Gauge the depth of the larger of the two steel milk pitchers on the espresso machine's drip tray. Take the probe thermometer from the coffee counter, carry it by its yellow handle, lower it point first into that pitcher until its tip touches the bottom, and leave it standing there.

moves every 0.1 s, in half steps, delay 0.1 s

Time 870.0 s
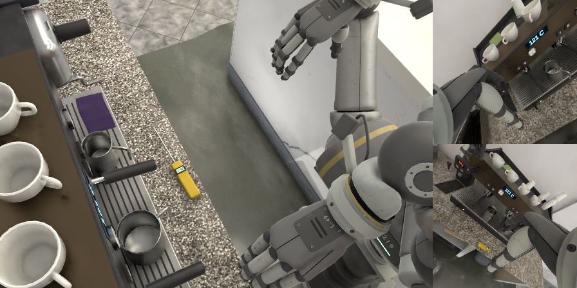C560 R539612353500600500411500455081t513490603i518589604m503590605r489590602l476588586e576627414 L522615280500600500589500545081t513510603i518411604m503411605r489410602l476412586e594609242

hold
R488510504t500503501i500497501m500496500r500496500l500497501
R472524510t500507501i500493501m500493500r500493500l500495503
R455546518498500499500t500510501i500490501m500490500r500490500l500493504
R445568521497498498500t500506500i500495500m500495500r500495500
R446584520t500504500i500496500m500495500r500495500l500498501
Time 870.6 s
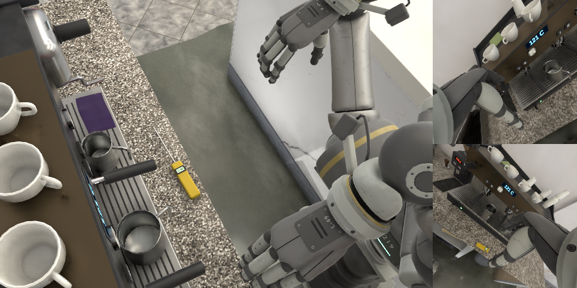C560 R531622356501600499411500455069t513499605i518579606m503580605r490580602l476581589e570634419 L522615280500600500589500545081t513510603i518411604m503411605r489410602l476412586e594609242

R452590514497498501500t500505501m500498500l500498501
R459594511496498499500t501521500i500489501m500494500r500497500
R462596511497498498500t500501500i500499500m500498500
R462598511497498498500t500511499i500494500m500496500
R464598507t499491499i500504499m500501500
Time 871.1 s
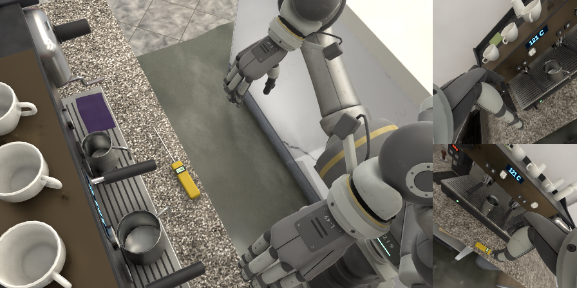C560 R519647360502600495412500453053t513509605i518573606m503576605r490577602l476579590e555659427 L522615280500600500589500545081t513510603i518411604m503411605r489410602l476412586e594609242

R465598506498498499500
R467598502497498498500e406648462
R468596501497498498500e437636461
R472592503499498497500e477614473
R475588505498498499500e505598482
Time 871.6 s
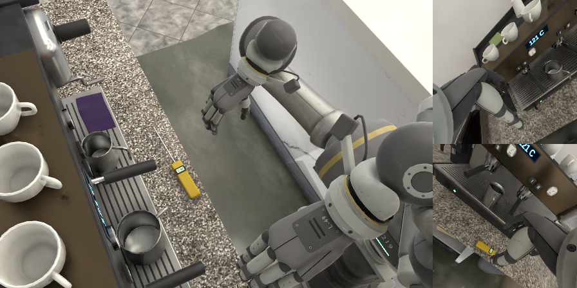C560 R510674360504600493413500451062t512503604i518576605m503577605r490577602l476579590e536695419 L521615280500600500589500545081t513510603i518411604m503411605r489410602l476412586e594609242

R474592502498498499500e526594493
R470598502497498498500e543586497
R467600500e556572506
R469600499498498499500e566554512
R471598497498498499500e564542511
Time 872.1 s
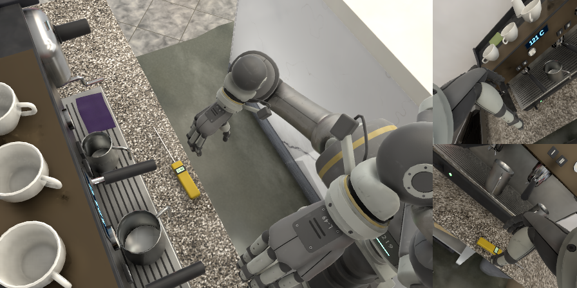C560 R503700361506599491413500450062t512502604i518577605m503577605r490577602l476579590e549716419 L522615280500600500589500545081t513510603i518411604m503411605r489410602l476412586e594609242

R468598498498498499500e555546500
R466600497498498499500e543550490
R463598495498498499500
R459596492
R462588492497500501500
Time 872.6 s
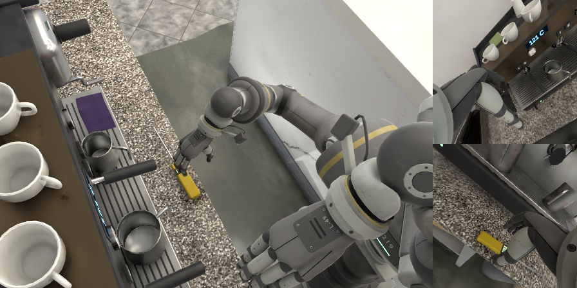C560 R493726359507599489414501448062t512502604i518577605m503577605r490577602l476579590e560727417 L522615280500600500589500545081t513510603i518411604m503411605r489410602l476412586e594609242

R469568492
R478544493
R489520498
hold
R500498500500500500500
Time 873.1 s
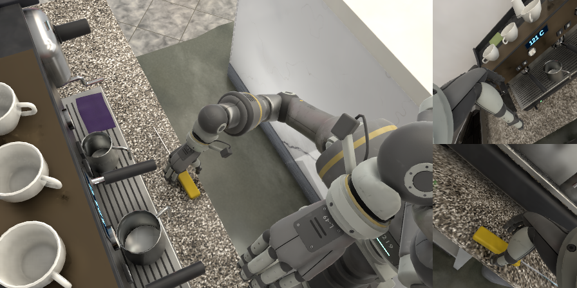C560 R488737358507599488414500449062t512502604i518577605m503577605r490577602l476579590e561731415 L522615280500600500589500545081t513510603i518411604m503411605r489410602l476412586e594609242

hold
hold
R498514503t501503500i500497500m500497500r500497500l501498501
R497526505t501506500i500494500m500495500r500495500l501495501
R498530503m500495500r500495500
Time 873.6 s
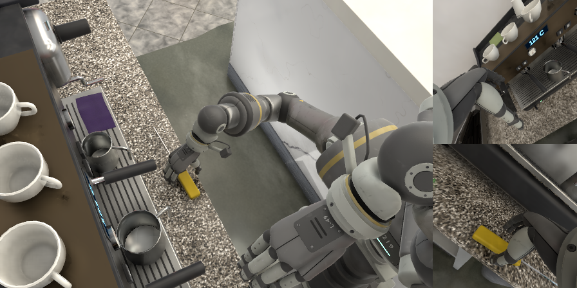C560 R488740359507599488414500449056t513505604i518574605m503574605r490574602l477576591e562732415 L522615280500600500589500545081t513510603i518411604m503411605r489410602l476412586e594609242

R500524500t500505500i500495500m500495500r500495500l500496500
R500514500t500505500i500495500m500495500r500495500l500495500
R500506500t500505500i500495500m500495500r500495500l500494500
Rt500504500i500495500m500495500r500495500l500494500
Rt500504500i500495500m500495500r500495500l500494500
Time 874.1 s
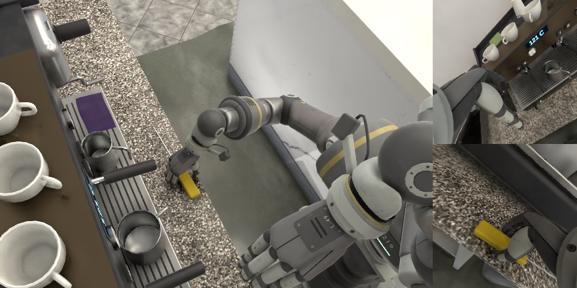C560 R488743359507599488414500448042t513512604i518566605m504567605r490567602l477567591e564733414 L522615280500600500589500545081t513510603i518411604m503411605r489410602l476412586e594609242

Rt500504500i500495500m500495500r500495500l500494500
Rt500504500i500495500m500495500r500495500l500494500
Rt500504500i500495500m500495500r500495500l500495500
Rt500504500i500495500m500495500r500495500l500495500
Rt500499500i501500500m500495500r500495500l500495500
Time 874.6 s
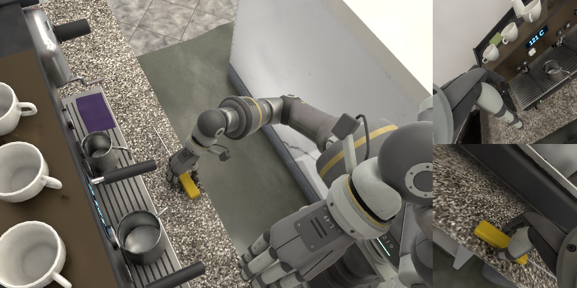C560 R488743359507599488414500448030t513517605i518559605m504560605r490559602l477559592e564733414 L522615280500600500589500545081t513510603i518411604m503411605r489410602l476412586e594609242

Ri500501500m500495500r500495500l500495500
Rm500495500r500500499l500501500
Rm500495500r500502500l500502500
Rt500510499i500495499m500498499r500499500l500500501
Rt502528492i500486496m500494497r500497499l500499500
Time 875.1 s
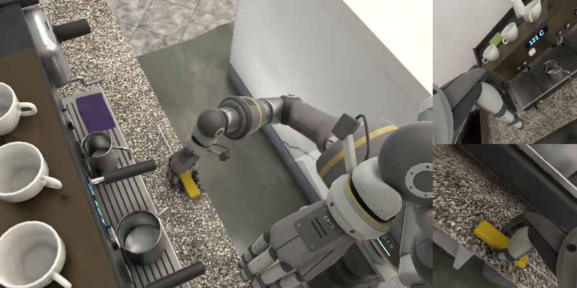C560 R488743359507599488414500448030t513515605i518559605m504556606r490557602l477557592e564733414 L522615280500600500589500545081t513510603i518411604m503411605r489410602l476412586e594609242

Rt504541482i499479492m500489495r500494498l500497500
Rt505543478i499477491m500486494r500494498l500496499
Rt504543478i499475490m501485494
Rm501484494
Rr501495499
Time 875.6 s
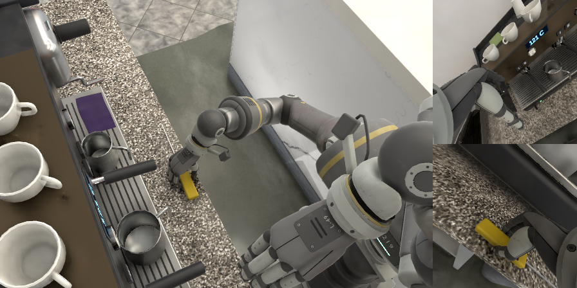C560 R488743359507599488414500448026t515519604i520557605m504556605r489555602l477553591e564733414 L522615280500600500589500545081t513510603i518411604m503411605r489410602l476412586e594609242

Rm500485494
hold
R500498500t502541480i496478492m501486495
R502488501t500537483i497480493m501488495l501499500
R502474501t500534486i498481493r500496499
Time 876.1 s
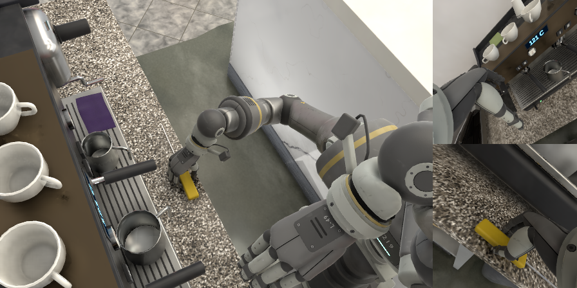C560 R488742359507599488414500448026t515519604i517558605m504556605r490555602l477553591e564733415 L522615280500600500589500545081t513510603i518411604m503411605r489410602l476412586e594609242

R501454496t499531488i500482494m500489496
R500434488496500499500t498529489i499483494
R500414481487502498500t498528490i500483495m500490496
R501402477479504496500i500484495r501497499
R502400472473504494500t498527491
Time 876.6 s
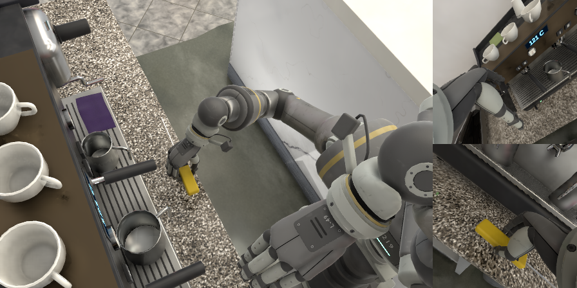C560 R488723355508597479413497450026t514518604i517557605m503556605r489555602l477553592e555726416 L522615280500600500589500545081t513510603i518411604m503411605r489410602l476412586e594609242

R503400473470506495500i500485495
R504400472467506495500t498527491l499500500
R505402470467506495500t498527491i500486496m500491497
R505404467467506495500r500498499
R506404466466508494500
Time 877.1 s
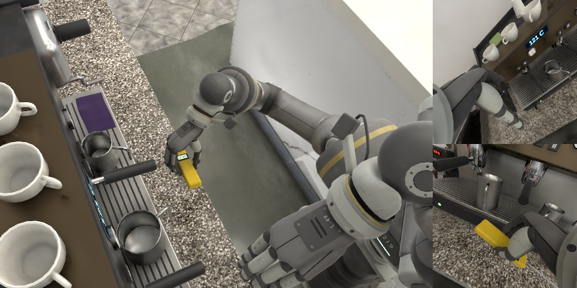C560 R489696346511587451411487457027t513518604i517557605m503556605r490555602l476554592e544719415 L522615280500600500589500545081t513510603i518411604m503411605r489410602l476412586e594609242

R506404466463508495500t499526492l501499500
R505404467463506495500
R503408466463506495500
R503412466463508495500
R504414464463508495500
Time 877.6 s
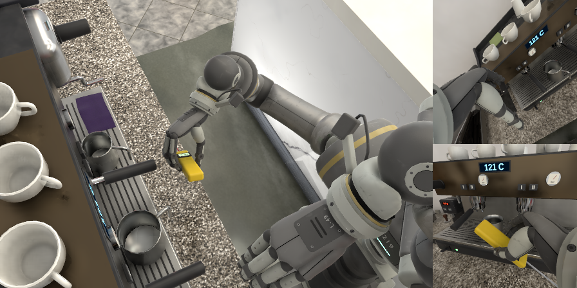C560 R490670336510565424407479470027t513517605i517557605m503556605r490555602l477554592e537710414 L522615280500600500589500545081t513510603i518411604m503411605r489410602l476412586e594609242

R501416465464508496500
R499420466464506496500
R499424466463506495500
R497428465463508495500
R497432465463508495500
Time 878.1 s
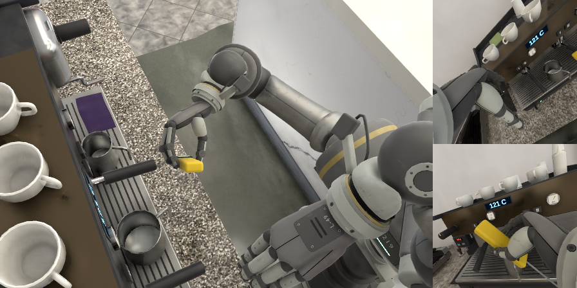C560 R490647325507535407404476484027t513517605i517557605m503556605r490555602l477554592e533699415 L522615280500600500589500545081t513510603i518411604m503411605r489410602l476412586e594609242

R494434465463506495500
R490440467463506495500e482474491
R483448467464508493500i500487496m501491496r500498500l499499500e467492471
R479454467464508493500
R473464468463508495500
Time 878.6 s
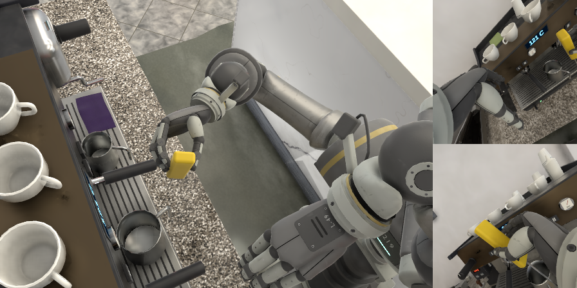C560 R487631316502502400402478498027t513517605i518556605m503556605r490556602l476554592e526695410 L522615280500600500589500545081t513510603i518411604m503411605r489410602l476412586e594609242

R468478469463508495500
R463494476472506496500
R465508484481504497500
R480510494
R493504500
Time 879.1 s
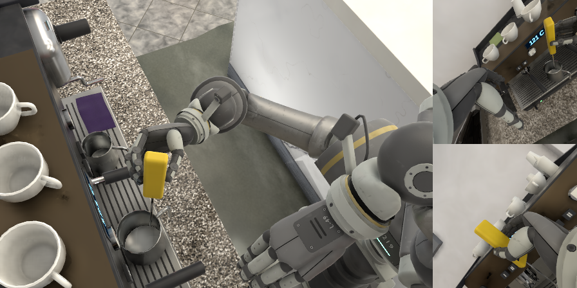C560 R478628310497480402402482507027t513517605i518556605m503556605r490556602l476554592e518705397 L522615280500600500589500545081t513510603i518411604m503411605r489410602l476412586e594609242

Rr500497499l500498500
R500500500
R498502499
R491516496501500498500
R481534492502500497500
R478556490505502496500
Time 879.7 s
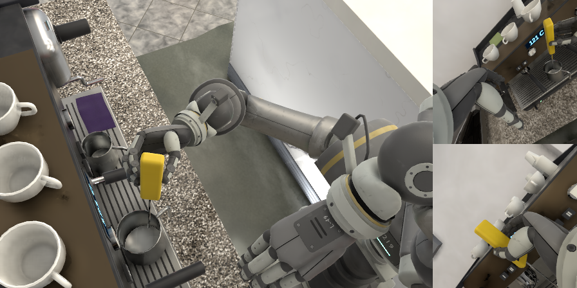C560 R477631310496480402402483507027t513517605i518556605m503556605r489555602l476554592e519707397 L522615280500600500589500545081t513510603i518411604m503411605r489410602l476412586e594609242

R479574491505502496500
R486584493
R489582495
R493568496e528534512
R495548497e521520512
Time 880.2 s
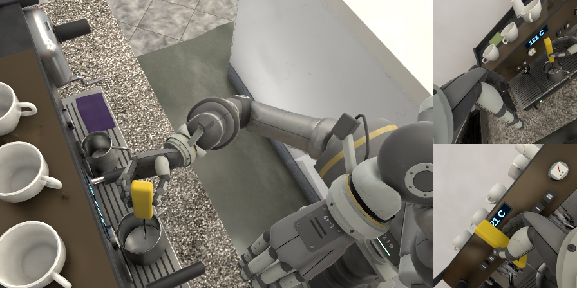C560 R472651308495483402401485508027t513517605i518556605m503556605r489555602l476554592e526718400 L522615280500600500589500545081t513510603i518411604m503411605r489410602l476412586e594609242

R498524499e511512505
R500508500e503504499
Rt500527491m501492497l501499499
hold
hold
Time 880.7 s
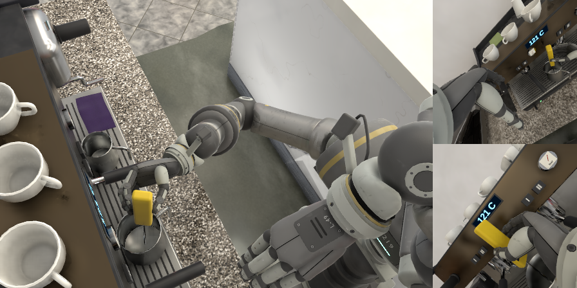C560 R472656308495483402401485508027t513517605i518556605m504556605r489555602l477554592e527719400 L522615280500600500589500545081t513510603i518411604m503411605r489410602l476412586e594609242

R500502500
R498508499
R498510499
R500510500
R500510500
